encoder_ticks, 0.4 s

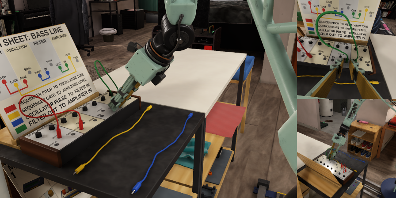R joints -30 50 106 91 32 -141, 698 597 899, 4 64 -76, 100 -6 0, 25. Torso joints 155. Camera -61 94 1298, 82 42 -40, 45 -90 -2
1705,2614,3257,3088,2418,445,25,155

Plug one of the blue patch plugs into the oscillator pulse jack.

1721,2591,3270,3044,2432,534,25,155
